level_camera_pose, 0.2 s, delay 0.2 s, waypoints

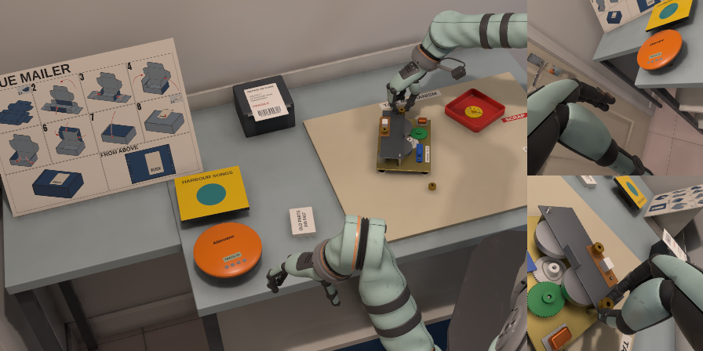R 214 1156 1314, 2 100 0, -98 2 -20, 3, tips 12 29 104, 13 52 105, 5 36 57. L -16 1028 739, 0 100 0, 92 0 -40, 81, tips 13 10 103, 18 -89 104, 3 -89 105. Base. Camera 1222, -6 71 70, 100 8 0
R554789579502600500402502480003t500500500i500500500m500500500 L496757435500600500592500460081t500500500i500500500m500500500 B500500500

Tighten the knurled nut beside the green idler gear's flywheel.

R553789578501600500411501545000t502509498i502489497m500500497
